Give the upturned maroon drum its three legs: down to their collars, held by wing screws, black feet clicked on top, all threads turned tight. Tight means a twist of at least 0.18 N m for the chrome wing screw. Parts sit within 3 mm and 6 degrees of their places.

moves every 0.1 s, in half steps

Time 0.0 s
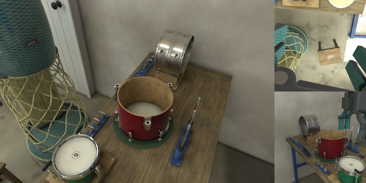C545 R394595324501600500435500424112e274528317

hold
B499500504
B496500515
B493500530
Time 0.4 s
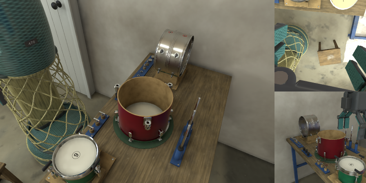C545 R397595327501600500438501422112e276528316

R504498505 B490500544
B487499555
B484499564
R501500503 B483499569
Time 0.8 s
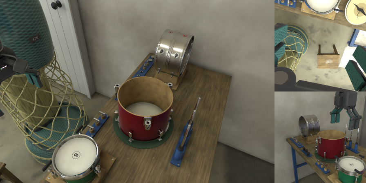C545 R419595344501600500452501412112e299528312

R501500503 B483499571
B483499570
B484499565
B486499557
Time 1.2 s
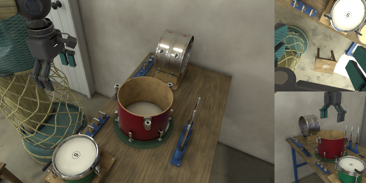C545 R439595368501600500471500404112e329528312

B489499547
B492500533
R499500497 B495500518
hold
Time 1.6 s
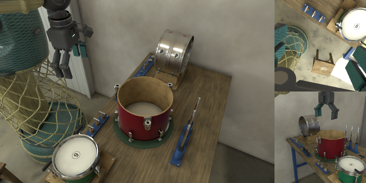C545 R446595379501600500479500402112e344528315

R497498498
hold
hold
hold
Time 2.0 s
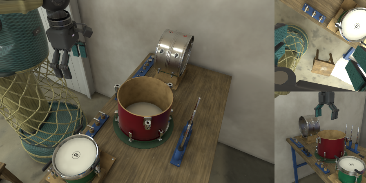C545 R446595378501600500479500402112e344528315

hold
R517504503501502503460
R538508501502504505460
R570516502504506509460
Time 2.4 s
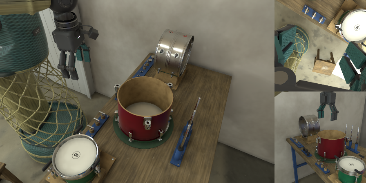C545 R451596378498600501477501403078e348526317

R594520504505508512460e599476537
R610524504504508514475e617482545
R615526502503508515500e622488552
R615526502502508513500e620498555
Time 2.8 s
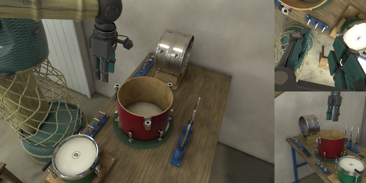C545 R475601379486599505471501404044e372522326

R614526504501510510500e616506555
R615524502502510508500e612514558
R615526502501508507500e608522560
R615526502500506504500e604530560
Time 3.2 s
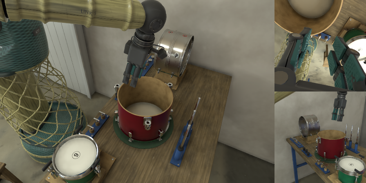C545 R500607379479598507465500406044e397525340

R615524502499506502500e600534563
R614524501498508499500e594538566
R613526503497508496500e590544568
R613526503495506493500e586548568
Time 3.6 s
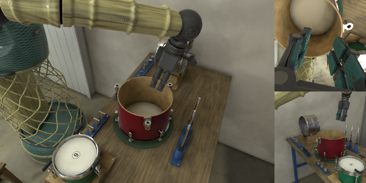C545 R525612380479598508460499408044e418534354

R614526501494506490500e581550572
R614524501493506487500e576556574
R611524502491506483500
R607524500490506481500
